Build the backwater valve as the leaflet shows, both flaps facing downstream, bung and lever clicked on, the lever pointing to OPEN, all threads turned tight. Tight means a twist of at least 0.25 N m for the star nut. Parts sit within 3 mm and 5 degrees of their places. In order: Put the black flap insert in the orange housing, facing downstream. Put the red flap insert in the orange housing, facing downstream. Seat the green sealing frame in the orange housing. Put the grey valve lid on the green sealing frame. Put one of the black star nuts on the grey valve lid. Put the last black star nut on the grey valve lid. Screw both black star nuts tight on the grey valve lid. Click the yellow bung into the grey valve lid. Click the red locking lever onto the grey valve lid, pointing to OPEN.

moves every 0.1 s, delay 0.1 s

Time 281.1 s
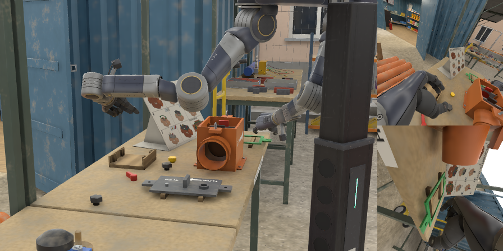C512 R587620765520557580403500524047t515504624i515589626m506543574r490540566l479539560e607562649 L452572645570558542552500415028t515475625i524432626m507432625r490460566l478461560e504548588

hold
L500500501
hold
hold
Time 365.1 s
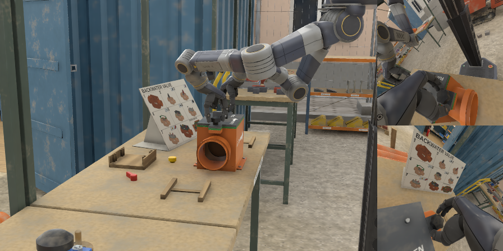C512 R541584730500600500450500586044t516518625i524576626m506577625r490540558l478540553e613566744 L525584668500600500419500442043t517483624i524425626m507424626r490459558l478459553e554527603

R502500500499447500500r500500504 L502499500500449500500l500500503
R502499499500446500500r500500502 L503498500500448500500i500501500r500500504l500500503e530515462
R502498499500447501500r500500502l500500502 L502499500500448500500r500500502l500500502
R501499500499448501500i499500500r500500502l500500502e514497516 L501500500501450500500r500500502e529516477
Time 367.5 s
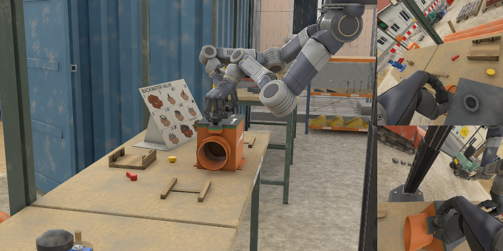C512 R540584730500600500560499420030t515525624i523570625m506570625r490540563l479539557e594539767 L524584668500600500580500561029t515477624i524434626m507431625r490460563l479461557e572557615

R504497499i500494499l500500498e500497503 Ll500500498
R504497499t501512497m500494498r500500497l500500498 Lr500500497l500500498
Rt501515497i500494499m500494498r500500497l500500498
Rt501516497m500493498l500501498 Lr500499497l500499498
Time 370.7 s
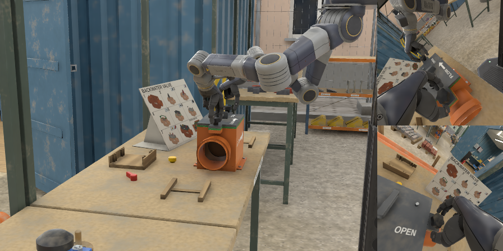C512 R541584730501600500408501539047t515516624i524577626m506578626r490540562l478539557e626570749 L524584668500600499469499405046t516484624i524422625m506423625r490459561l478460557e563534590

R500499501500448501500r500500502l500500502 L501500501500450500500r500501503e530519481
R500500501500450500500r500500502 L501500501500452500500r500500502e527523491
R501500501499452500500r500500502 L501500501500454500500
R501500501499452500500r500500502 L500500500500454500500r500499501
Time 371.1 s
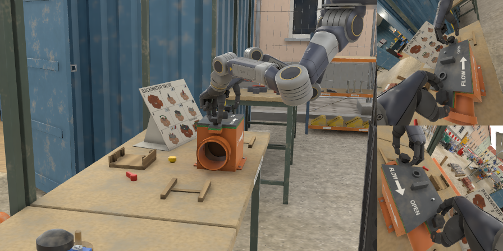C512 R541584730500600501407501463047t515516624i524577626m506578626r490540564l478539559e632568758 L525584668501600499543499410046t515484624i524422625m506423625r490461564l478460559e576542580

R501500501499451500500 L500499500500453501500r500499501l501501501
R501499500500449500500 L501499500500450501500r500499501
R501499500500447500500 L500499499500448500500
R501499500499446500500 L500500499499447500500
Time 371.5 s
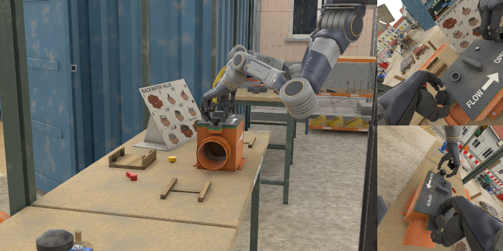C512 R542584730500600501459501409047t515516624i524577626m506578626r490540566l478539560e622558770 L525584668500600501592500462046t515484624i524422625m506423625r490460566l479461560e581552587

R500499500499446500500t500502500i500497500m500497500 L500501499499447500500t500499500i500501500m500502500e482509546
R500499499500446500500t500505500i500494500m500494500 L501501499499447500500t500495500i500505500m500505500
R501499499500447501500t500505500i500494500 L502500499499448499500e479498549
R501499499499463501500t500505500i500493500m500494500 L503500499499463499500i500505500m500505500
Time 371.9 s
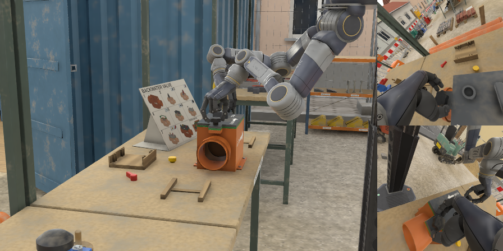C512 R541584730500600500540500408040t515519624i524573626m506574626r490540566l478539560e602544771 L524584668500600501592500540041t516481624i524425625m506426625r490460566l479461560e576558606

R502499499500485500500t500504500i500493500m500494500 L502500499498484500500t499496500i500505500m500505500
Rt500504500i500493500m500494500 Li500505500m500505500
Rt500499500i500493500m500497500 Lt500496500i500505500m500505500
Rt500503499i500497499m500498499 L502499500t500501500i500505500m500500499
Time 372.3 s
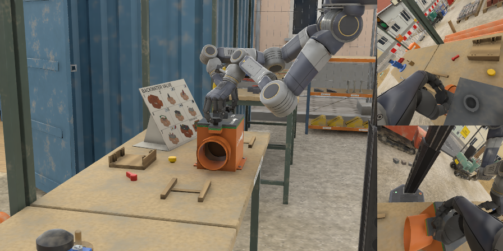C512 R541584730500600500560500420032t515521625i524566626m506568626r490540566l478539560e595539768 L524584668500600500579501561032t515478624i524431625m506430626r490460566l479461560e572557615

R501500500500501500500t501510498i499496498m500496498r500500499l501500499 L502499500500501500500t500499500i499500500m500502499
R501500500500517500500t501517496i499495497m500493497r500500497l501500497 L501500500500517499500t500493499i499502499m500505498r500500499l500500499
R501499500500539500500t501516497i499494498e529519513 L501500500500538499500t500487497i499505498m500508498r500500497l500500497e511501466
R502499500500551501500t501512498i499495499m500494498r500500497 L502499499500549500500t500486497i500507498l501500497
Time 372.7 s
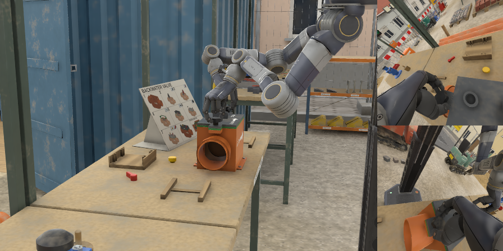C512 R541584730500600500544500410029t515522624i524566625m506568626r490540564l479539558e597540769 L524584668501600500590500545031t516478625i523432625m506431625r490460565l479461559e573557612

R502499500500554500500t502512498i498493499m500492498r500500497l501500497 L502499499501552500500t500485497m500507498r500500497e518496453
R501499500500554500500t503513497m499491497 L501499499501553500500t499484496m500508497r500500497l501499497
R501499501500554500500t505515497i498491498m499489497r500500497 L501499499500553500500e509482459
R501499501500553500500m499489496r500500497l500500498 L501499499500551501500r500500497
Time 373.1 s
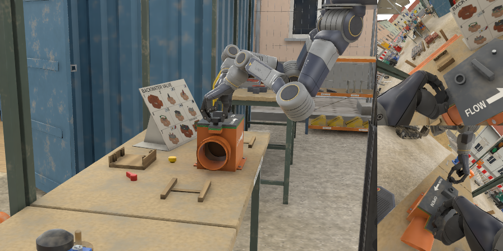C512 R541584730500600500465500406029t513524624i524566626m506570626r490540561l480539555e616554772 L525584668501600499594499467029t517476624i524433625m506432625r490460561l479461556e580556593

R501499502501551500500t504514497l500500498 L500499499501549500500r500500497l500500498
R502499502501550500500t503513497i499490497r500501498 L500499499501547499500
R502500502501549500500l500501498e516518474 L499499499501546500500r500499498l500500498
R502499503501548500500 L499499499501546500500
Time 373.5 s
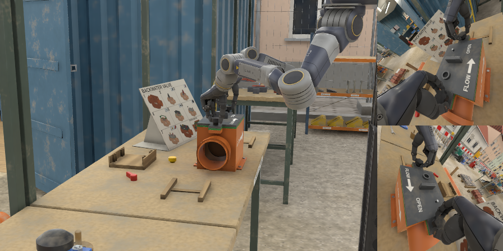C512 R541584729500600499409500458028t515525624i524567626m506570626r491540558l479539553e630565762 L525584668501600499547499412029t517476624i524433625m506432625r491460558l479460553e578545581

R503499503501550500500i498489497r499501499 L498499499500548500500
R503500503501552499500 L498499500500550500500t497485497i498507499r499499499l500499499
R504500502501553499500t500512497m500488496r499501499l500501499e474498490 L498498501501551500500
R504500502501554499500t499508498i498491498m500491497r500501499l500501500e464493494 L499498501501552500500t497490498i499505499m500506499
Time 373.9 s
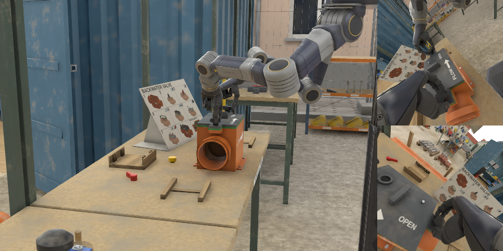C512 R541584729500600499405500533029t517525624i525568626m506570626r490541557l479540551e630570751 L525584668500600499475499403029t518476624i524432625m506432625r490459557l479460552e568537585

R504499503500555499500t499502499i499497499m500497499r501500500l500500501e456489490 L499499501500553501500t499497499i500502499m500502499r501500500l500501500
R504499502500550499500t499499500i500501500m500501500r500499501l500499500e458488486 L499498502500548501500t500501500i501500500m500499500
R505499501501530499500t499498500i500502500m500503500e474491490 L499498503500528500500t500503500i500499500m500498500
Rt499497500i500503500m500504500 Lt498504500i500498500m500497500
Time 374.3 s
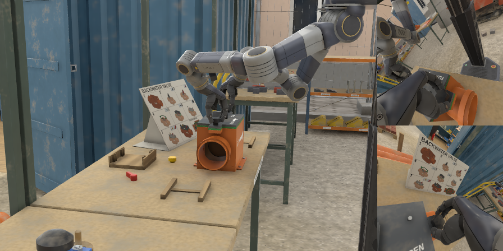C512 R541584730499600499455500589033t518523624i525570626m506571626r490541557l478540551e613566746 L524584668500600500416500446033t519477624i525429626m507430625r491459557l478460552e554528604

Rt499496500i499504500m500505500l501500501 L502499501t499505500i499497500m500496500r500501501l501500501
R502500500500495499500t498493500i499509499m500506500r500500503l500500503 L502499500499495500500t498505500i499494499m500494500r500502503l501500503
R501501500500475499500t498495500i499507499m500504499r500499504l501499503 L501500500499476500500t497504500r499501506l501501503
R501500500500455500500i499503499l501499506 L501500500500457500500i499496500l500501505e522516464
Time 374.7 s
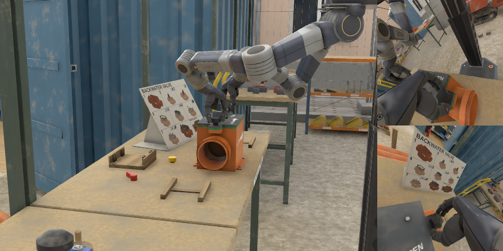C512 R541584730500600500449500586044t517518624i525577626m506577626r490540559l478540553e613566747 L525584668500600500420499440042t518482624i524425625m507425625r491460559l479461554e554528603

R502499500500447501500r500500505l501499504 L502499499500449500500r499500503l500500504
R502499499500446501500t499500500l500500503e535506511 L503498499500448500500r500500502e531517463
R502499499500445501500m500499500r500501503l500500502 L502499500500447500500r500500502l500500502
R501499501500446500500r500500502 L501500501500448500500r500500502e532521479
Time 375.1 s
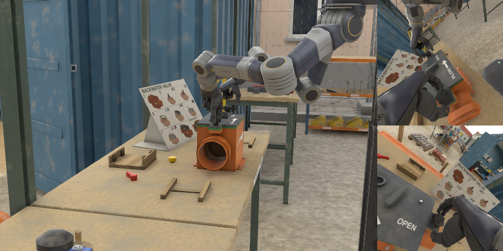C512 R542584730501600500403501523047t515516624i524578625m506578625r490540564l479539558e629570751 L525584668500600499485499401046t516484624i524422625m507423625r490460564l479461558e566536587

R499499502500449500500 L501500502501451500500r500500502e529525490
R500500501499452500500r500500501l500500501 L500499502500453500500
R501500501499452500500 L500499501500453500500
R501499501499451500500 L501499500500453501500
